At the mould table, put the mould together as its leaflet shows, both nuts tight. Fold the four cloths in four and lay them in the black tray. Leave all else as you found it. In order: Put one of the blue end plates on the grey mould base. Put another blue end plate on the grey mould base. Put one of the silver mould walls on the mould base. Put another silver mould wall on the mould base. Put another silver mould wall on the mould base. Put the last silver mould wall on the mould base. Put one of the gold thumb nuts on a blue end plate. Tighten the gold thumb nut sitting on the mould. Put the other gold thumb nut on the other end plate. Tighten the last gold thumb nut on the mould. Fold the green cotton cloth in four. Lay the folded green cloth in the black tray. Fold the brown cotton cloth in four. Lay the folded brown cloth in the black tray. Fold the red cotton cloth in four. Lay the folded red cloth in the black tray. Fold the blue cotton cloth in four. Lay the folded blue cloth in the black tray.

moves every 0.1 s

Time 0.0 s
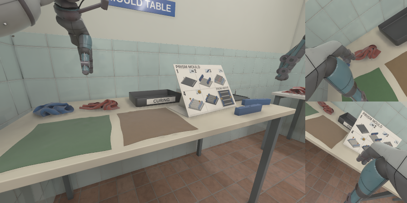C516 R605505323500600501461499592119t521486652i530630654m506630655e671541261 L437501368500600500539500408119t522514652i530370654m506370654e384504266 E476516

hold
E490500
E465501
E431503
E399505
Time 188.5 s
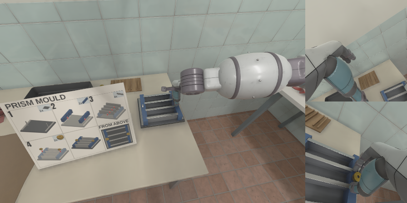C549 R531624361502600500497500600035t521531653i530586654m505586655e641541307 L491496364500600501519501402119t522514652i530370654m506370654e403503309 E489549

R500499499500455503500
R501500498500457503500e522491473
R501500498500461502500
R501499500499466502500
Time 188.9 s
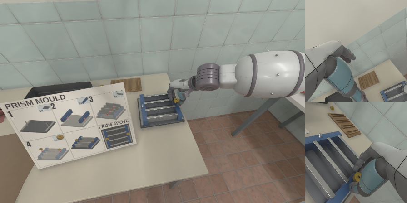C549 R531624360501600500441500581035t521531653i530586654m505586655e649537297 L491496364500600501519501402119t522514652i530370654m506370654e403503309 E489549

R501500500499469502500e502488496
R501500500499470502500
R500499500500471501500
R500499500499472501500
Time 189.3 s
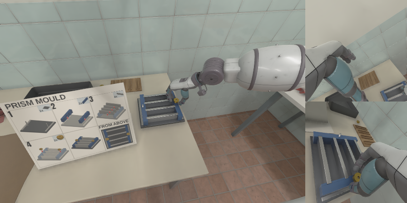C549 R532624360501600501413500550034t521531653i530586654m505586655e650533296 L491496364500600501519501402119t522514652i530370654m506370654e403503309 E489549

R501500500499472501500e494494508
R501500501499471501500
R501500501500470500500
R500499501499467500500e487508516
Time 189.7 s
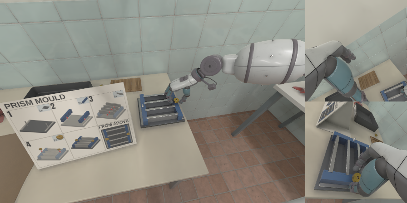C549 R532624360500600501401500512034t521531653i530586654m505586655e647532300 L491495363500600501519501402119t522514652i530370654m506370654e404503309 E489549

R501500500499461500500
R501500501499456501500e474508528
R501501500499453500500
R500500502499453500500e466504533
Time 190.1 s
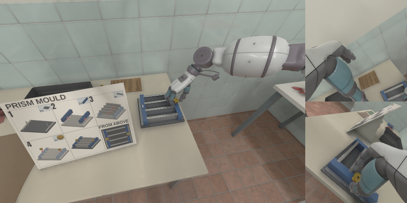C549 R533625360499600501410500456034t521531653i530586654m505586655e639537309 L491496364500600501519501402119t522514652i530370654m506370654e403503309 E489549

R500500501499453499500
R500500501499453499500e460500533
R500499501499452499500
R500499502500452498500e460496528
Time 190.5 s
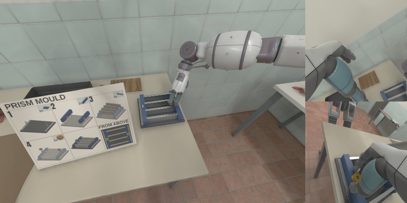C549 R533624360498600500455500410034t521531653i530586654m505586655e625537321 L491496364500600501519501402119t522514652i530370654m506370654e403503309 E489549

R500501502500453498500
R500500502500455498500e464494522
R500500501500458498500
R499499501500462499500e474493514
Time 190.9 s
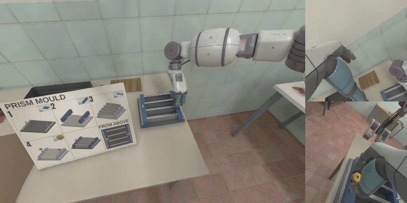C549 R533624361499600500516500401034t521531653i530586654m505586655e612536329 L491496364500600501519501402119t522514652i530370654m506370654e404503308 E489549

R499500501500468499500
R500500501500473499500
R500500500501478498500e489494505
R499500500501484499500
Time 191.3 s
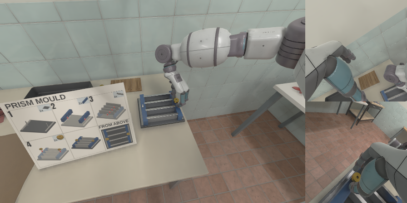C549 R533624361499600500553500415034t521531653i530586654m505586655e607534332 L491496364500600501519501402119t522514652i530370654m506370654e403503309 E489549

R499500500500491499500
hold
hold
hold
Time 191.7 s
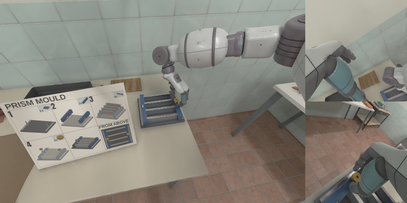C549 R533624361500600500559500419034t521531653i530586654m505586655e605534332 L491496364500600501519501402119t522514652i530370654m506370654e403503309 E489549

Rt500502500i500499500m500497500
Rt500504500i500496500m500495500
Rt500504500m500495500
Rt500504500i500496500m500495500
Rt500501500i500496500m500495500
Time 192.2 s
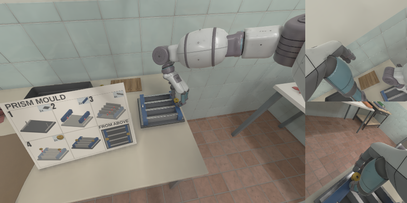C549 R533624361500600500559500419026t521534653i530582654m505580655e605534333 L491496364500600501519501402119t522514652i530370654m506370654e403503309 E489549

Rt500499500i500496500m500495500
Ri500496500m500494500
Ri500499500m500494500
Rt501507499i500497499m501498499
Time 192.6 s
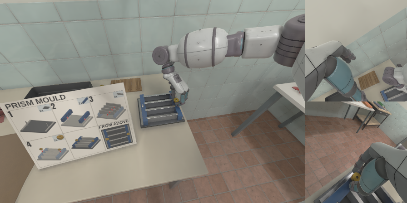C549 R533624361500600500559500419023t521533653i530578655m505574655e605534333 L491496364500600501519501402119t522514652i530370654m506370654e403503309 E489549

R500500501t501518496i500491497m501496497
Rt502524493i500487495m501494496
Rt501518495i500490497m500494497
Rt502518495i499489497m500492497
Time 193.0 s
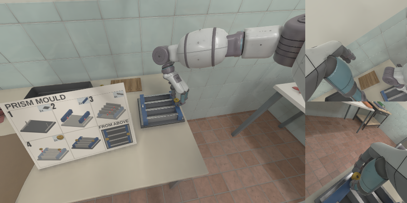C549 R533624361500600500559500419019t521537653i530577654m506575654e605534332 L491496364500600501519501402119t522514652i530370654m506370654e403503309 E489549

Rt502517495
hold
hold
R500499500500506500500
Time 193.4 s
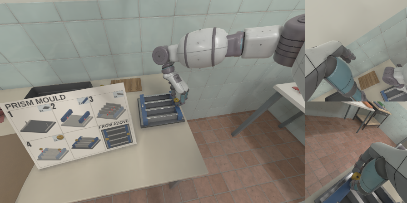C549 R533624361500600500559500419019t521537653i530576654m505575654e605534333 L491496364500600501519501402119t522514652i530370654m506370654e403503309 E489549

R500499499500512500500
R501500499500518500500
R501500499500521500500e510500495
R500499499500525500500t501519494i500488496
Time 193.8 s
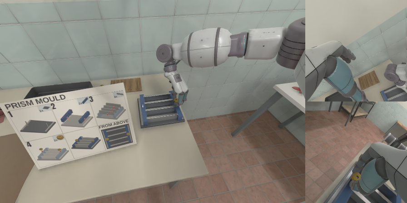C549 R533624361500600500537500407019t521536653i530576654m505575654e608535331 L491496364500600501519501402119t522514652i530370654m506370654e403503309 E489549

R500499499500528500500t502522494i500487496m501492497
R500500499500531501500t502521494i500488496
R501500499500533501500t502518495i499490497m501493497e522503488
R500499498500534501500t502521494i499488496m501492497
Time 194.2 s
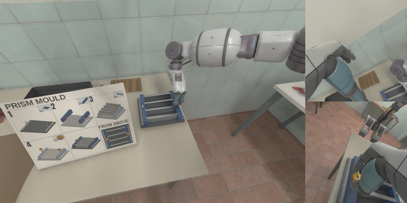C549 R533624361500600500494500400018t521537653i530576654m506575655e614537328 L491496364500600501519501402119t522514652i530370654m506370654e403503309 E489549

R500499498500535500500t502523492i499487495m501491496
R500500498500535501500t503526492i499485495m501490496e528502482
R500500498500534501500
R500499498500534501500
